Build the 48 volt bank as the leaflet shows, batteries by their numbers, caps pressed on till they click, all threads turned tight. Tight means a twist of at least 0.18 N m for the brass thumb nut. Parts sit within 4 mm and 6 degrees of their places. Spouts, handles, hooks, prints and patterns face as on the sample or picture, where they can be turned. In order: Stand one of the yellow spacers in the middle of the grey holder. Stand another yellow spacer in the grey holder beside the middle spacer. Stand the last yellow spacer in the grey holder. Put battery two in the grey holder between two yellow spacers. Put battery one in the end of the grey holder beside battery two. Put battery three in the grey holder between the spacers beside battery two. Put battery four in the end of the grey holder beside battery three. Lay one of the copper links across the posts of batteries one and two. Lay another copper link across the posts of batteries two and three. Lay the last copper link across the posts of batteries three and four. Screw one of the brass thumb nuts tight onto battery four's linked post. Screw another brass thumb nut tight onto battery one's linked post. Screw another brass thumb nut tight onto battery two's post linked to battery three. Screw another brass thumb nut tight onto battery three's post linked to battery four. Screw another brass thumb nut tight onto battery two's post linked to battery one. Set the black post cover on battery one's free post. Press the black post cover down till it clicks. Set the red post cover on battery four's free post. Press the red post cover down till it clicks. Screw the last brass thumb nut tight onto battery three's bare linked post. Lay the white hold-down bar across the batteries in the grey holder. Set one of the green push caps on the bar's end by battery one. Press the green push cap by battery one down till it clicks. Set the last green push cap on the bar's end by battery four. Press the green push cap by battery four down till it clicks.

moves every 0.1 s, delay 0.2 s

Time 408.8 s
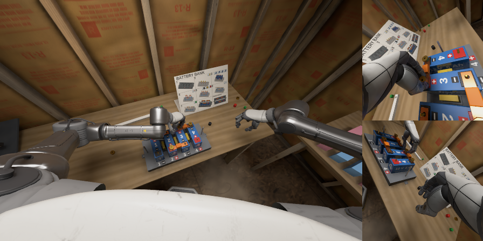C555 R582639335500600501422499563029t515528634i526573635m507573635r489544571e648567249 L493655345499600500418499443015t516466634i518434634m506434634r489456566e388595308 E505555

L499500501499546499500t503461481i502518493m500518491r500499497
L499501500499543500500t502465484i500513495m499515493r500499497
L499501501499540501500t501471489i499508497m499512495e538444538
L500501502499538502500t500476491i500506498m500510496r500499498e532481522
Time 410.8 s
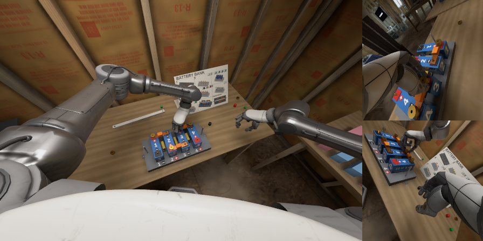C555 R581638335500600501422499563029t515528634i526573635m507573635r489544571e648567248 L492655345500600499542501591021t515469634i525433634m504432635r489453560e435566337 E505555

Lt500502500i500498500
Lt500501500i500501500
Li500502500
L498500499i500499500m501499500r500502505
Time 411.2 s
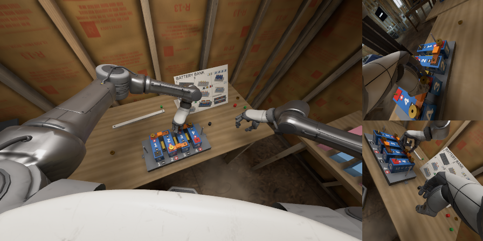C555 R581639335500600501422499563029t515528634i526573635m507573635r489544571e648567248 L492655345500600499542501591026t515471634i525430635m505429635r489453560e435566337 E505555

hold
Li501497500m502499500r500501506
Li501498501r500501506
Lr500501505
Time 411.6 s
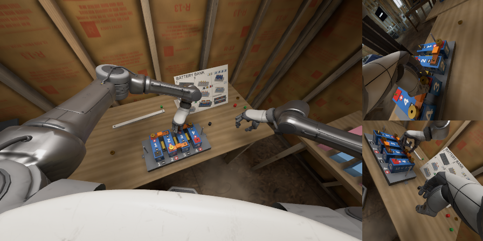C555 R581639335500600501422499563029t515528634i526573635m507573635r489544571e648567248 L492655345500600499542501591027t515472634i525429635m506428635r489455565e435566337 E505555

L499497499500498500500r500501504
L499491499500491500500
L498487499501481500500e486492501
L498490498500466500500e476495499
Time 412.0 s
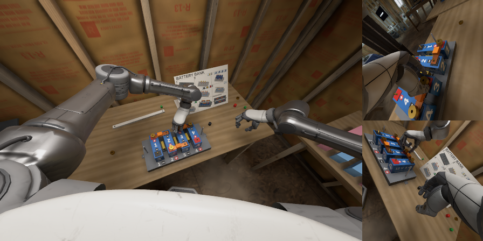C555 R581639335500600501422499563029t515528634i526573635m507573635r489544571e648567248 L492654345500600499539501592028t515472634i526428636m507428635r489456571e435566337 E505555

L498496499500453500500e466500496
L498500499500446499500e456504492
L498500499500445499500
L499499499500445499500e453498488
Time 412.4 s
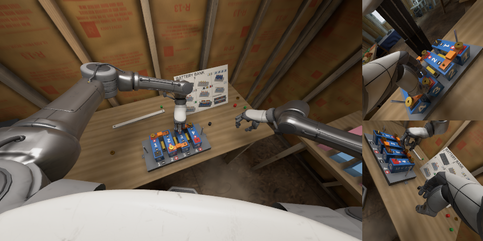C555 R581639335500600501422499563029t515528634i526573635m507573635r489544571e648567248 L492652345499600500478499597028t515472634i526428636m507427635r489456571e420564336 E505555

L499498499500446499500
L499499499501448499500e460489487
L499500499501451499500
L499500498501454498500e471497487
